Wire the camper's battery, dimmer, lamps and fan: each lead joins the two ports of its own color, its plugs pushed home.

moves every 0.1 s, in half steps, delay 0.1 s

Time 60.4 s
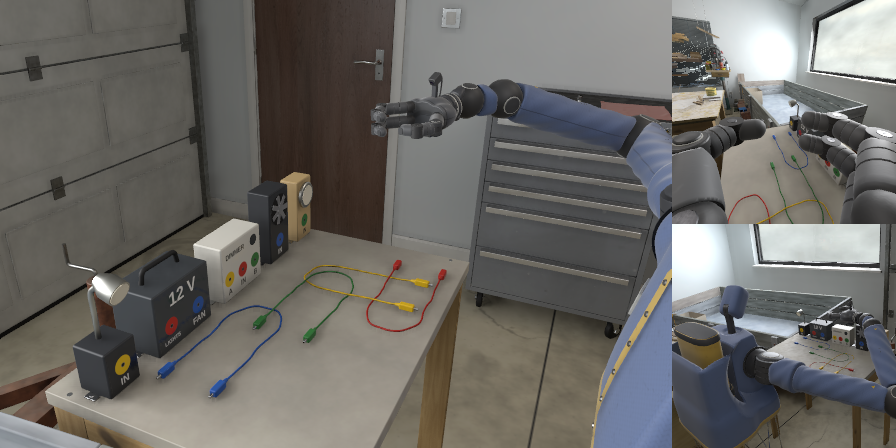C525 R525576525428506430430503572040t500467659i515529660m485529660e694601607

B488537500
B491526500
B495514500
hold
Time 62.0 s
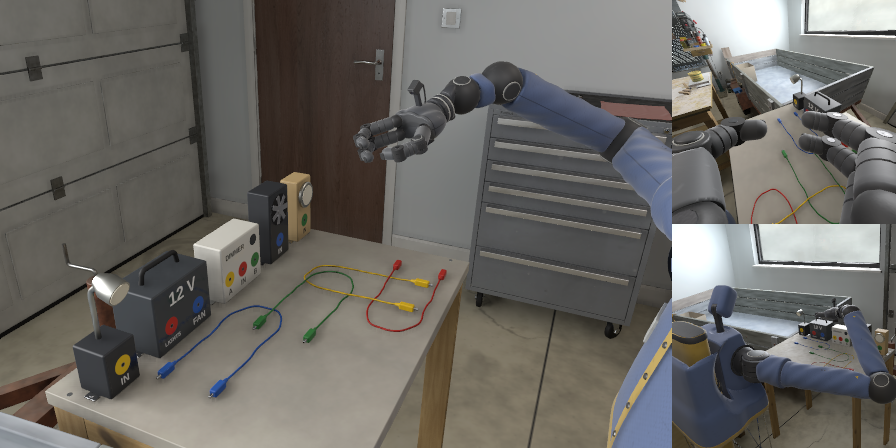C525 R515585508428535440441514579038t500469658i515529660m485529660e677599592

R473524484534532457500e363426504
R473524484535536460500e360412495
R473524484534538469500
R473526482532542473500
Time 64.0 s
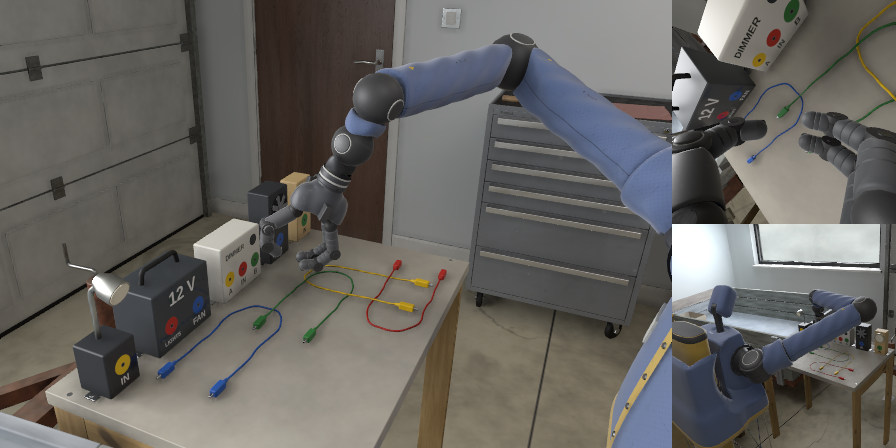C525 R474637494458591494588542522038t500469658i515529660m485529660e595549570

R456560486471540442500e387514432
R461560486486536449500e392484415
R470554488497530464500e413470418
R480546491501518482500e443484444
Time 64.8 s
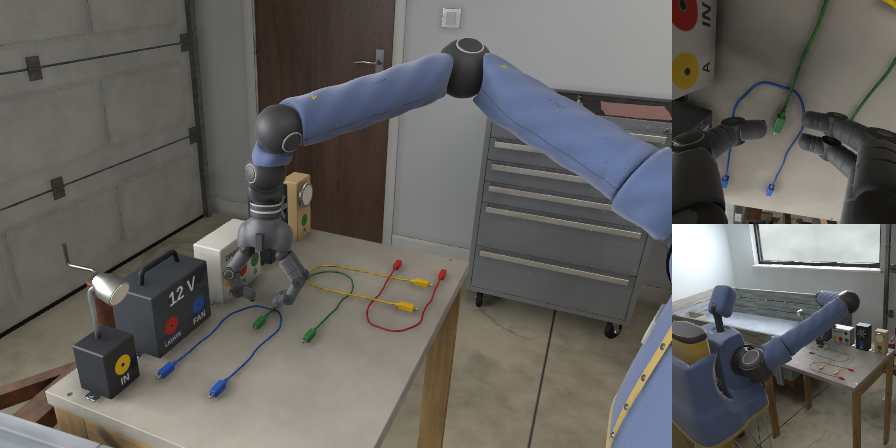C525 R464657491498599484599500485038t500469658i515529660m485529660e565549549

hold
hold
R497502490500512500500t500505500i500495500m500495500
R496508484500524500500
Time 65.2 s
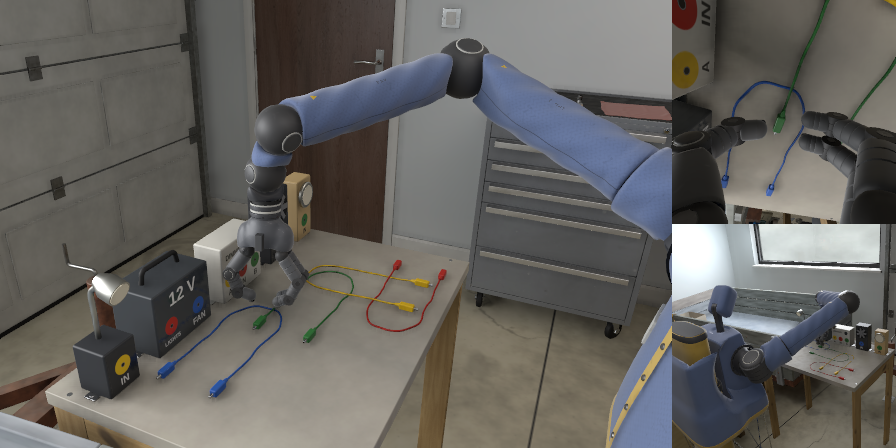C525 R464657491498599484599500484038t500469658i515529660m485529660e565549549

R495522482502528502500i500495500m500495500
R496530484502524502500t500503500i500496500m500496500
R496536488500514500500
R499534494500506500500t500503500
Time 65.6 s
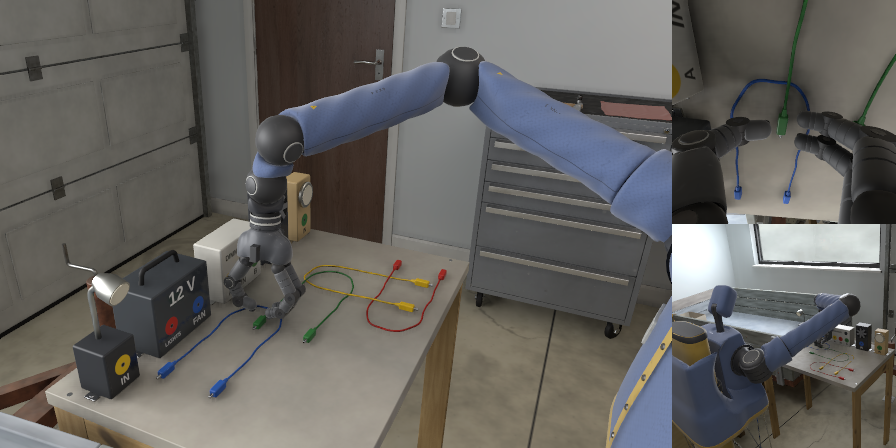C525 R463663488495599486594500467027t500474659i515524660m485524660e564554550

R500526498t500500499i500498499m500498499
R502516498t500504498i500495498m500495498
Rt500500499i500499500m500499500
Rt500503499i500497500m500497499
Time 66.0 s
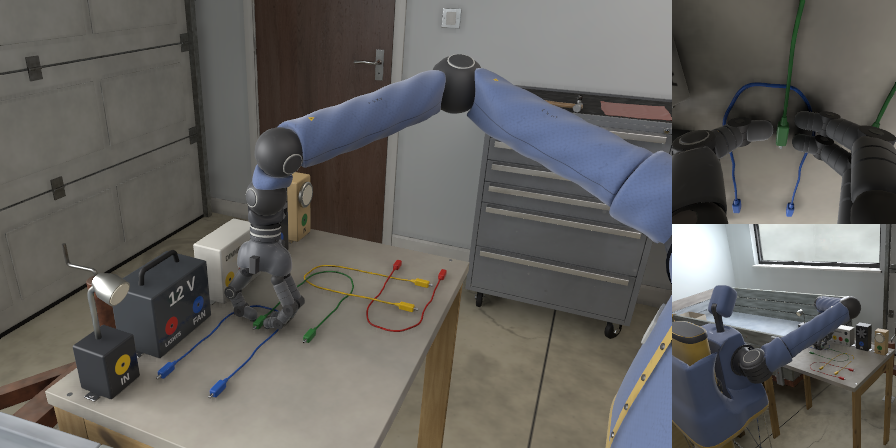C525 R463668488495599486594500465022t500476657i515521659m485520659e563558550

R500500498t500499501i500502502m500502501
Rm500502501
Rt500503501i500498502m500497501
Rt500505501i500497502
Rm500495500
Rt500504500i500496501m500495500
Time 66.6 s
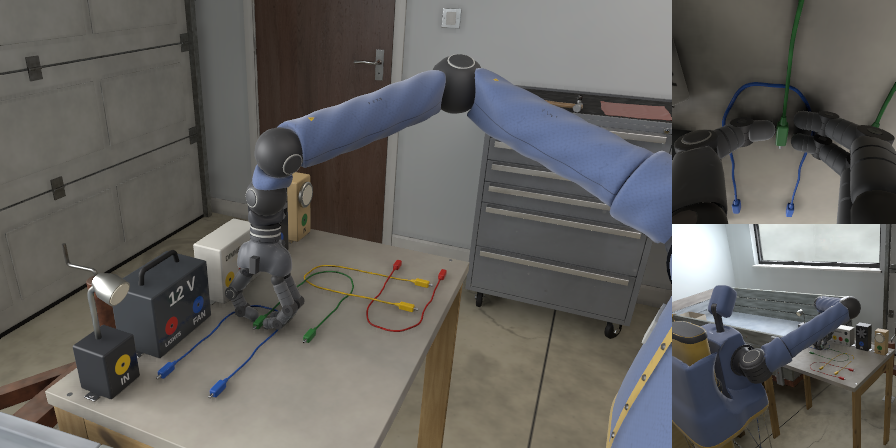C525 R463668488495599486594500465018t500479658i515520659m485519660e562558550

Rt500504500i500496501m500495500
Ri500496501m500495500
Rt500498500i500496501m500501500
Ri500496501
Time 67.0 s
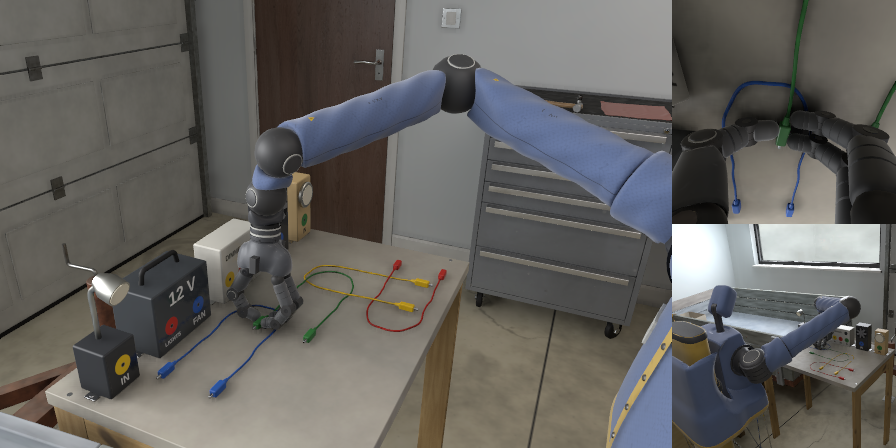C525 R463668488495599486594500465010t500483659i515516659m485514661e562558550

Ri500496500m500501499
Ri500496501
Ri500496501
Ri500496501
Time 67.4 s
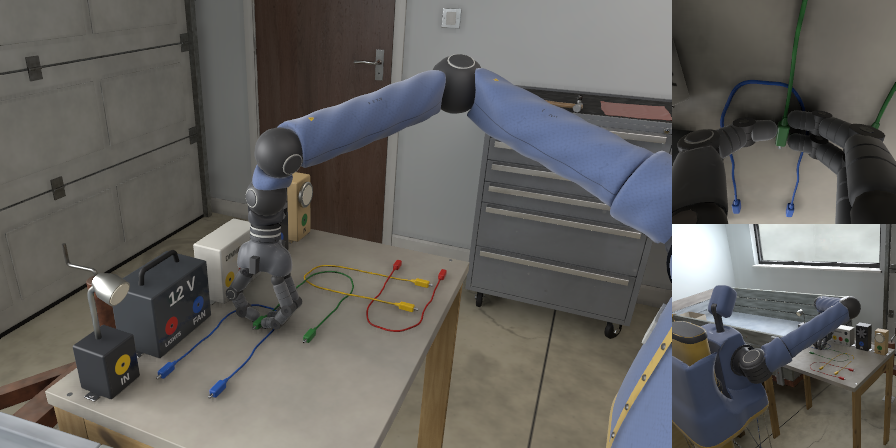C525 R463668488495599486594500465012t500480659i515513659m485515660e562558550

Ri500496501
Rt500509496i500496498m500494497
Rt500517491i500490494m500488494
Rt500522487i500485491m500483491
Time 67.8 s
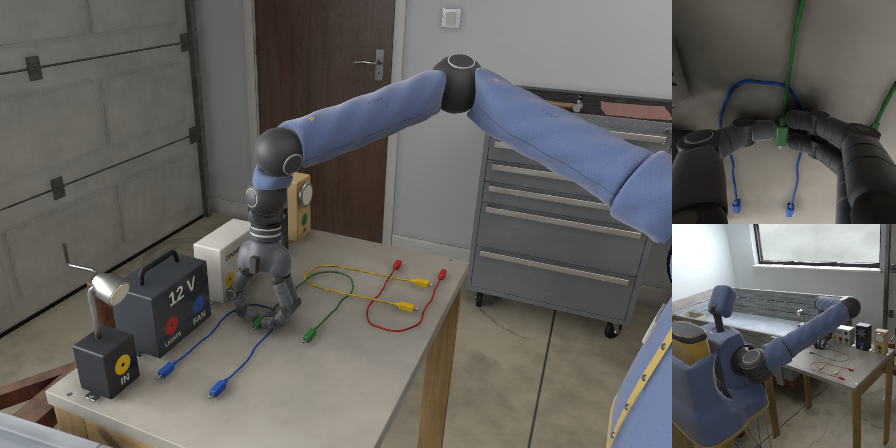C525 R463668488495599486594500465009t500481659i515510659m485515660e562558550

hold
Rt500520487m500483491
Ri500484492
hold
hold
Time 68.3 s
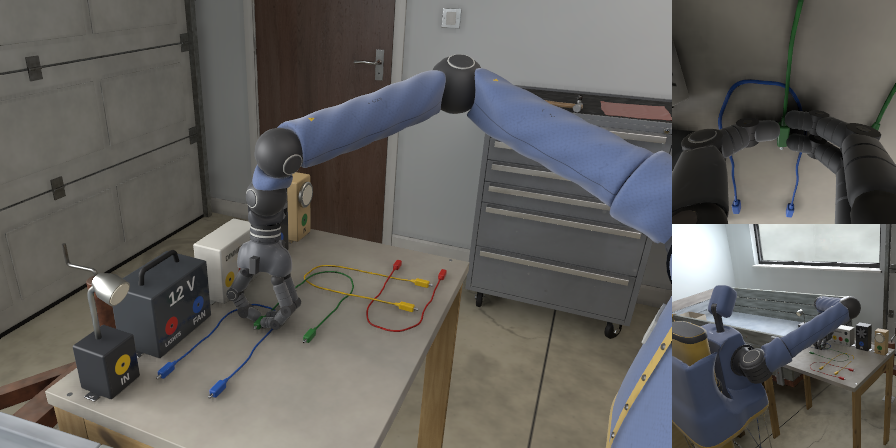C525 R463668488495599486594500465006t500484658i515510659m485514659e562558550

R500478498
R502454500500502502500e510476500
R505420505503510508500t500519488i500485492m500483492e527458508
R512396510506520513500t500516490i500488493m500486493e545448516
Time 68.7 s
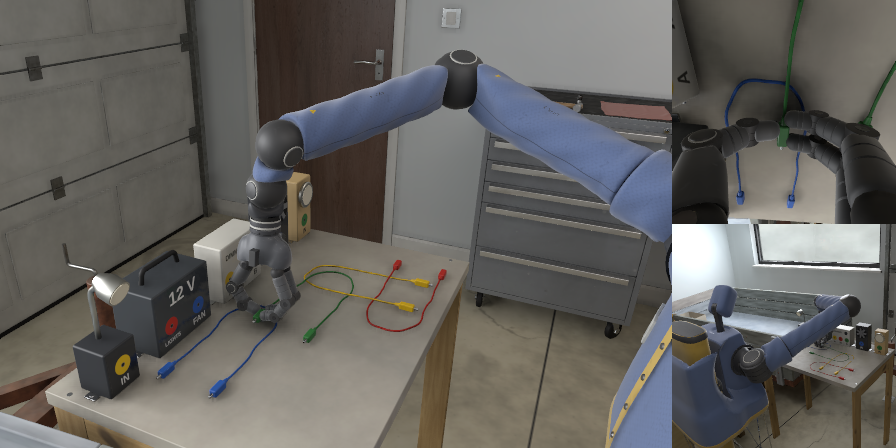C525 R463662488494599486593501464006t500484658i515510659m485514659e563555550

R517384516510528525500t500515491i500489494m500487494e565448529
R519386521513530534500t500516490i500488494m500486493e579452539
R525392529514532542500e590458545
R527396534513534547500t500515491m500487494e594464545
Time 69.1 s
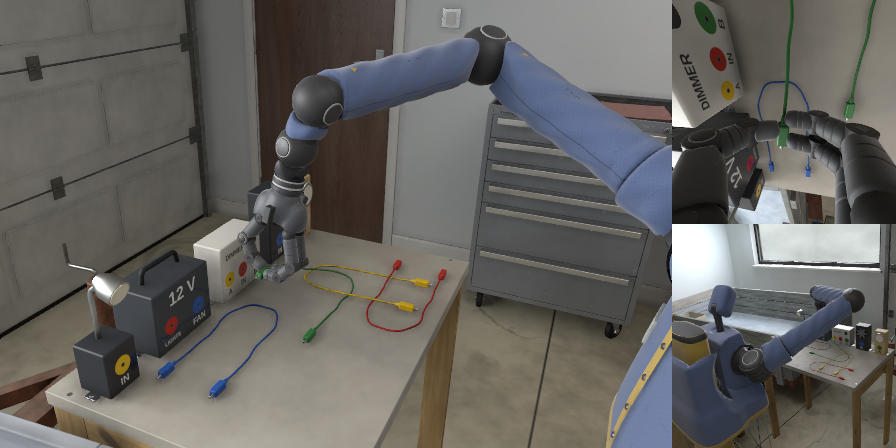C525 R465639493472596497582522447006t500484659i515510659m485514660e577544556

R533404544511536549500e596474544
R538412551507536547500t500517489i500487492m500485492e591482541
R546424566504536540500t500519487i500485491m500483491e594492545
R552436579499536535500t500521486i500483490m500482490e593500543
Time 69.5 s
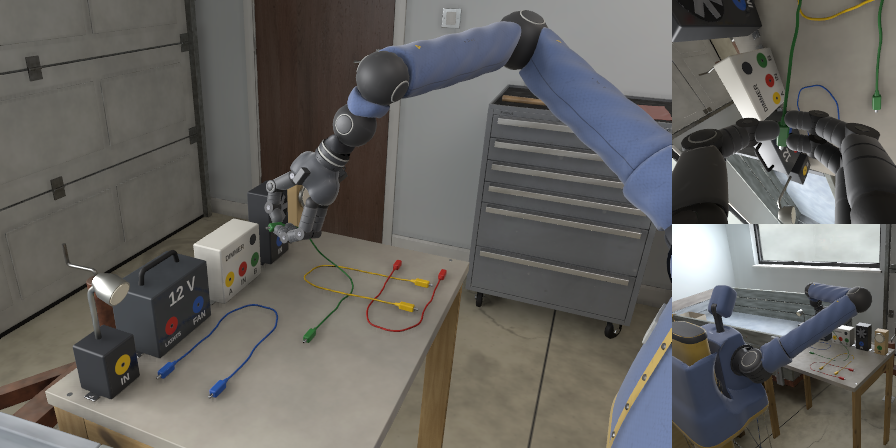C525 R472619504443581514553550431006t500484659i515510659m485514660e597537565

R560458590493538523500e589510541
R563476596488538514500e583518538
R565494599485538508500m500482490e581526539
R567510599485538506500e578526533
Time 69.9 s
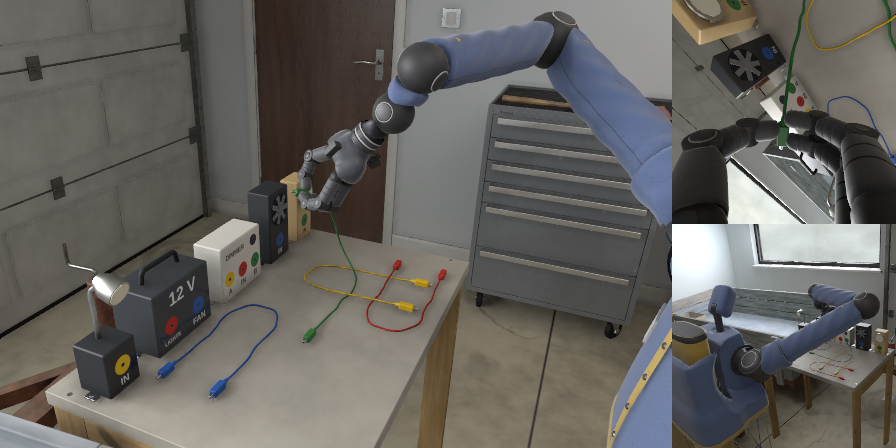C525 R484611524436573526524551417005t500484659i515510659m485514660e616537573

R565526595484538502500t500520487i500485492m500483491e576510523
R563538596481538497500t500519488e568514520
R556546589474536490500t500517490i500487494m500486493e552526521
R551556585469536480500i500488493e537520515
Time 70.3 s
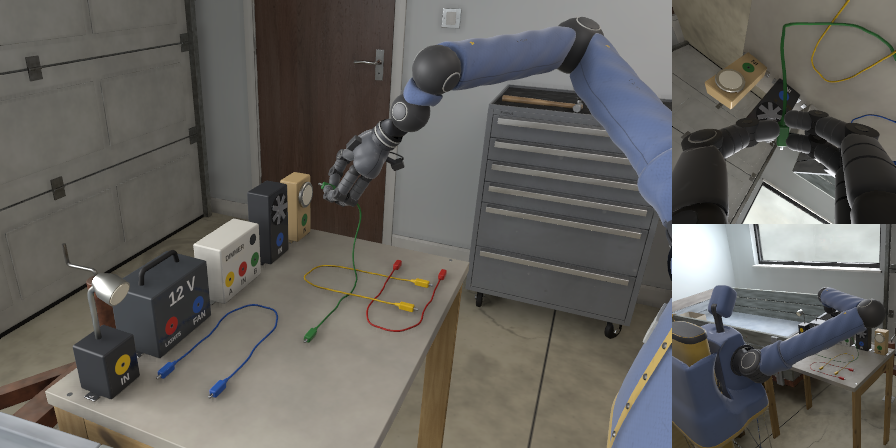C525 R497618545444576532500539408006t500484659i515510660m485514660e632541579

R544564580466534473500i500487493e519506505
R537570573463534469500t500519488i500486492m500484492e501512506
R524582569463532469500t500521486i500484490m500482490e479528509
R510588565465530471500t500522485i500483490
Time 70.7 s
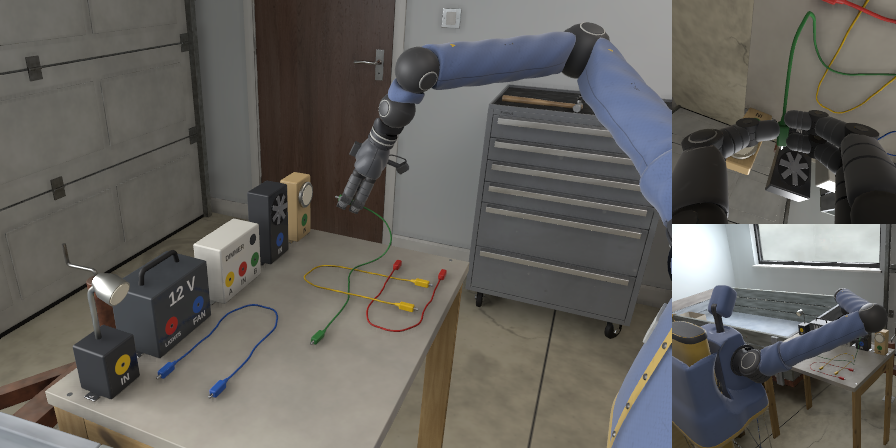C525 R506633562467592521482516403006t500484659i515510660m485514660e637543581

R487590561472530474500t500519488i500485492m500484492
R468584555477528479500t500516490i500488493m500486493
R450566546486520486500t500517489i500487493m500485492e418528490
R443544539495514495500t500519488i500485492m500484491e427518487
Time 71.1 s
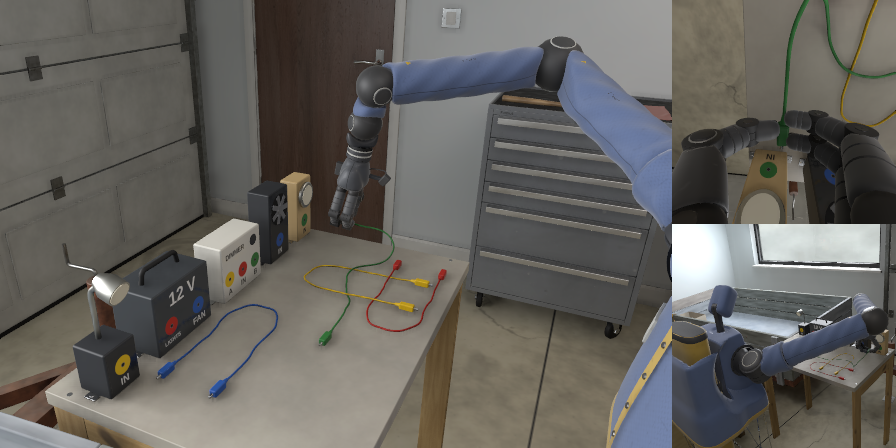C525 R503652574486599506464500407006t500484659i515510660m485514660e625551582

R447520526500508500500t500521486i500484491m500482490
R460504518t500522485i500483490m500481489
R477498510t500521486i500484490m500482490
Rt500518489i500487493m500485492
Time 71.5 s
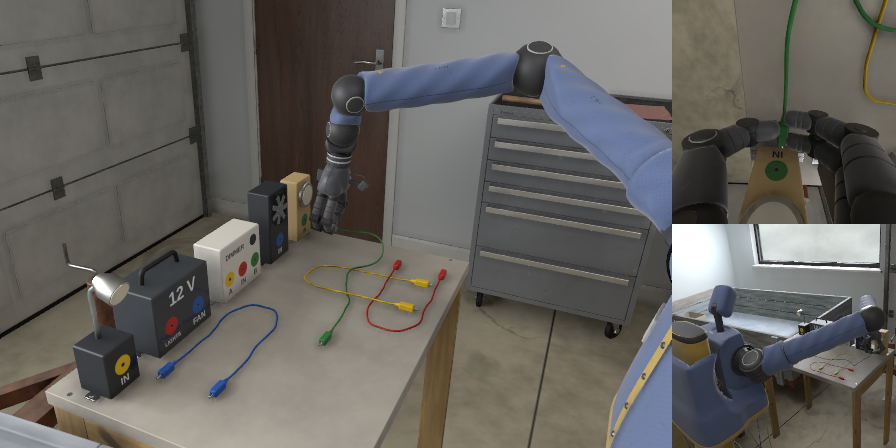C525 R493657580488599504459499409005t500484659i515509660m485514660e612554579

Rt500516490i500488493m500486493
hold
R500496500502500500500
R491494507502498500500
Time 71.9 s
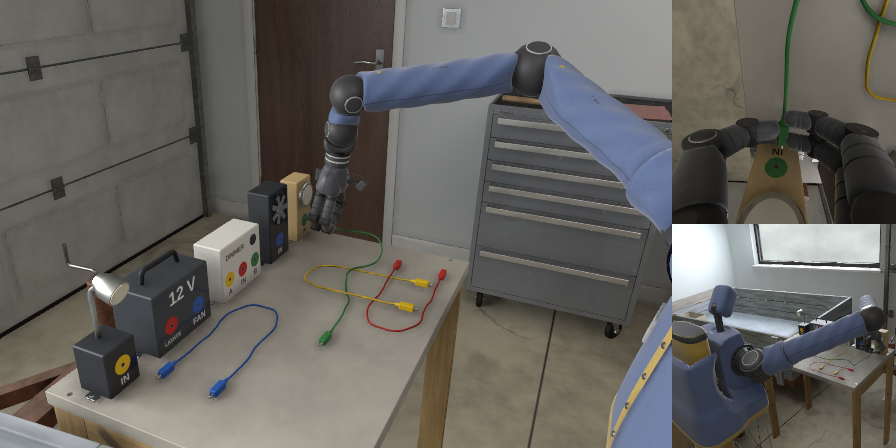C525 R492657580488599505459500409006t500484659i515509660m485514661e612554579

R480492517
R473492520500496500500
R472494516
R479496509
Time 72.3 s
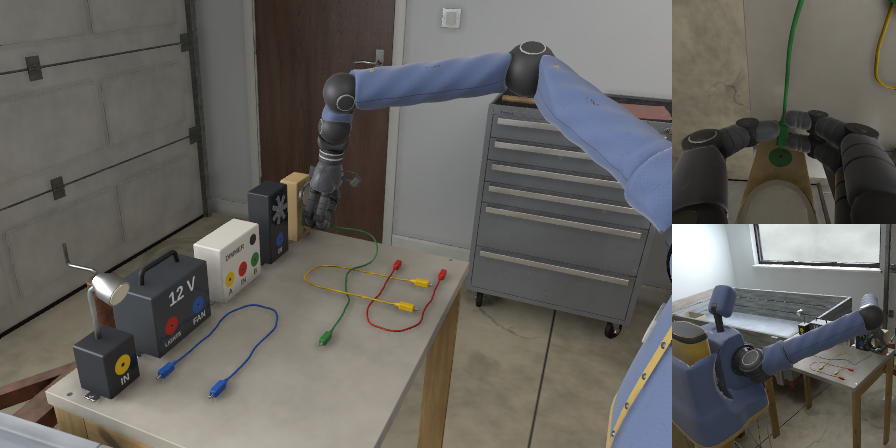C525 R488656584488599505462500408006t500484659i515509660m485514661e608554577

R489496506
R490494503
R488494502
R486496502
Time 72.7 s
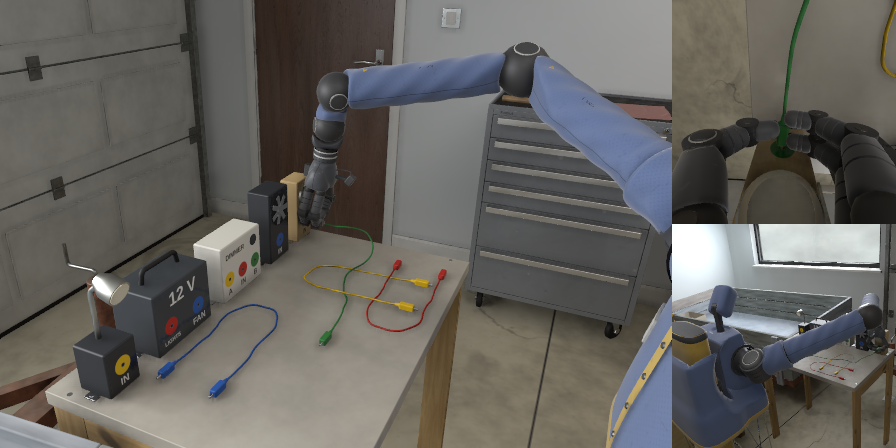C525 R485656586488599505462500408006t500484659i515509660m485514661e605554576

R485496506t500517489i500487493m500485492
R483496507t500519487i500486492m500483490
R481496507t500521486i500484491m500482489e478502491
R483496507t500522485m500481489e480500491
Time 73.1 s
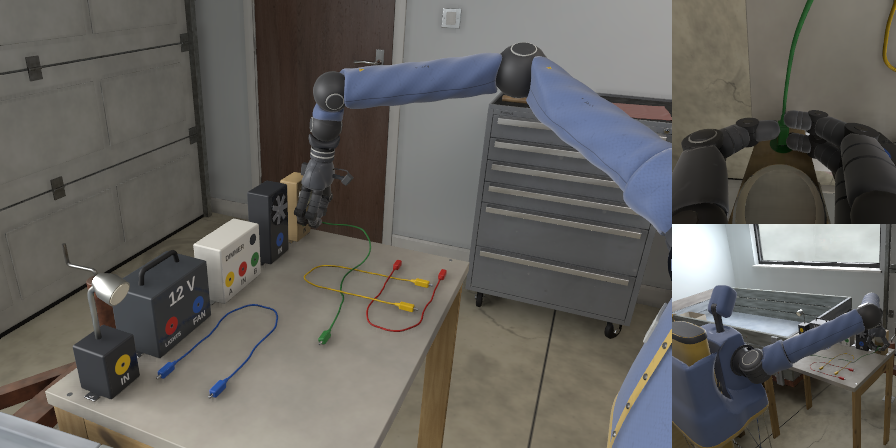C525 R483656586488599505462500408006t500484659i515509659m485514661e602554575

hold
R494494503
R500494500
R502494500
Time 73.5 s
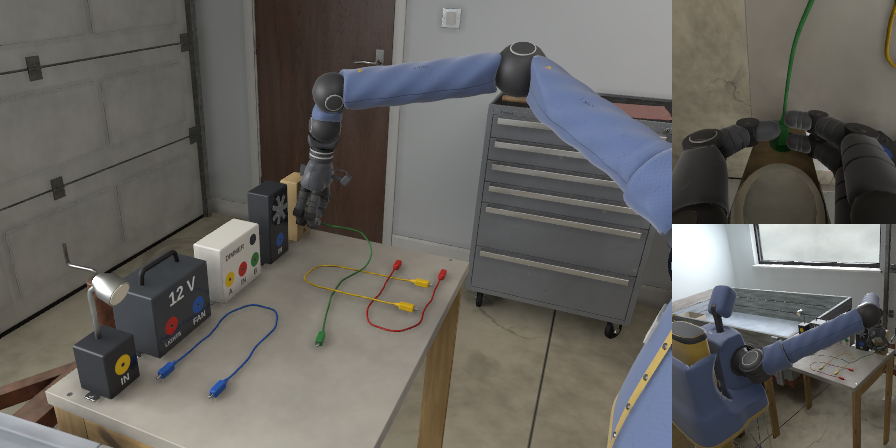C525 R483656586488599505462500408005t500484659i515509659m485514660e602554575

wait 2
R500494498t500519487i500486492m500484491
R502494498t500509493i500496496m500493495
Rt500497499i500508500m500504499
Rt500492501i500513501m500508500
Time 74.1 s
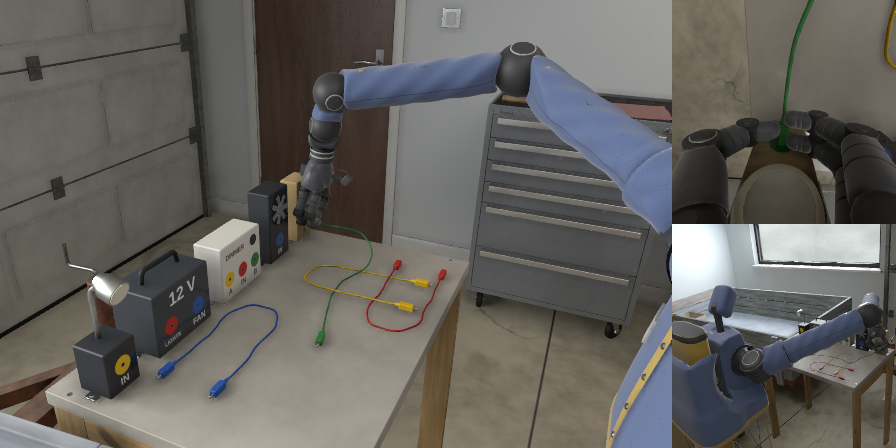C525 R483656586488599505462500408006t500484659i515510659m485514660e602554575

Rt500491501i500513501m500508500
Rt500493500m500507500
Rt500498499i500503500m500503500
Rm500501500
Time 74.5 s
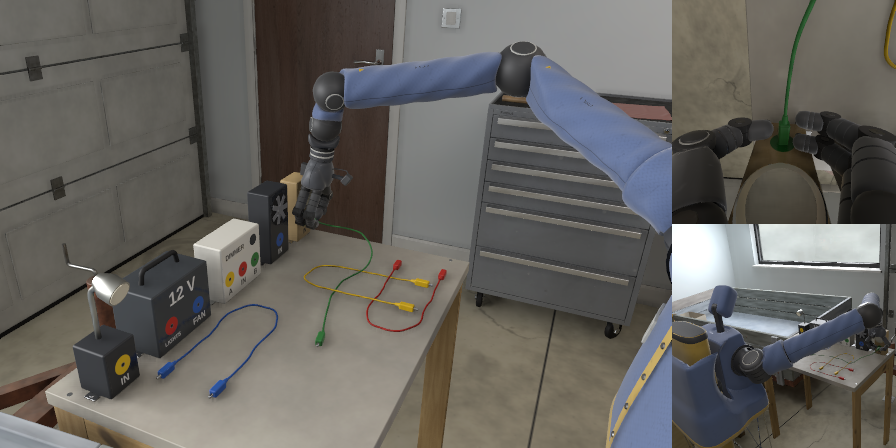C525 R483656586488599505462500408025t500475659i515523660m485523660e602553575

R509486493t500494500i500506500m500506500
R524468484i500507500
R542452467504488501500t500494500i500506500m500506500
R556452445511468504500e567472514
